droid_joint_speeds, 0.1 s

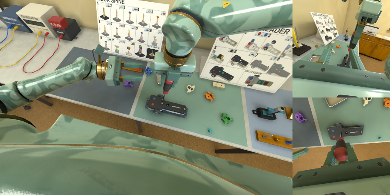R joints 113 12 -106 111 -105 87 -119, 366 -3 1018, 0 -1 -100, 14 -99 1, 28. L joints 18 59 -37 121 147 -34 100, 394 114 1013, 27 -96 -7, -96 -27 -2, 50. Torso joints 347. Base. Camera 123 16 1362, 43 11 -89, 25 -97 0

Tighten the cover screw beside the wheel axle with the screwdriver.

[0.11, -0.06, -0.11, 0.00, 0.14, -0.17, -2.08, 1.00, 0.00, 0.00, 0.00, 0.00, 0.00, 0.00, 0.00, 0.54, 0.000, 0.000, 0.000, 0.00]
